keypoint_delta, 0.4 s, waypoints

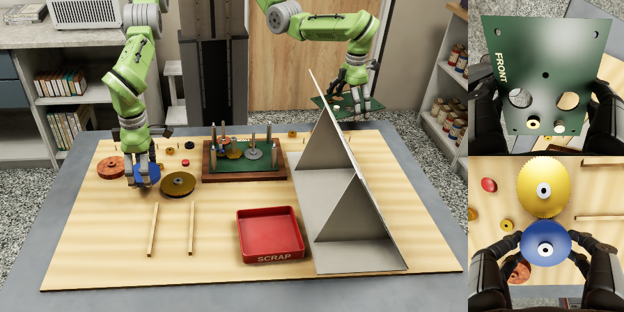R -241 631 747, 0 100 0, 5 0 -100, 68, tips 19 -43 146, 18 41 146, -18 41 146, -18 -42 146. L 352 632 1068, 0 100 0, 38 0 -93, 126, tips 18 74 145, 18 -76 144, -18 -76 144, -18 73 145. Base. Camera 698, -1 61 79, 100 2 0

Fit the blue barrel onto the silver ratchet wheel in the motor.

R577433531502500487500500516t499533492i500447479m500447479r500555478 L501498501497499506502500493t500446503i501566502m501569501r501443503 B500500500
